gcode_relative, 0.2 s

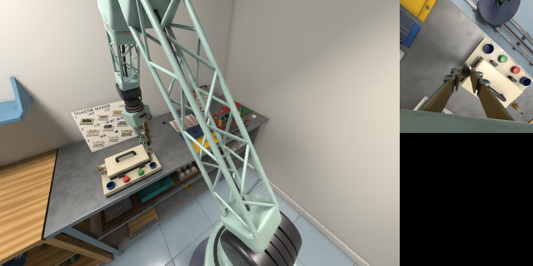R 744 84 153, 0 0 -100, -50 87 0, 28. Base. Camera 50 161 743, 63 -44 -64, -57 -82 0

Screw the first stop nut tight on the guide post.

G91 G1 X-0.8 Y0.4 Z-0.1 A-0.1 B-0.1 C-7.3 S43.3
